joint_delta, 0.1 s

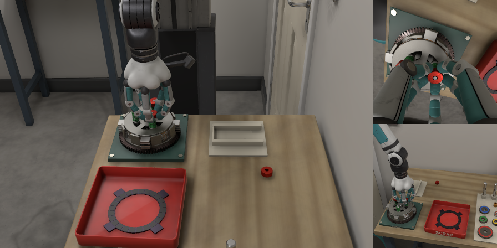R joints 0 35 120 1 25 36, 503 5 951, 0 0 -100, 81 -59 0, 22, tips 0 -19 148, 19 -6 148, 12 16 148, -11 16 148, -18 -5 148. Torso joints 816. Base. Camera 1372 173 1562, -80 -8 -59, -7 100 -5

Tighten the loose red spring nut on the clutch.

R500501500500499501483t500511493i482506490m489485490r510486490l515505490 B500500500
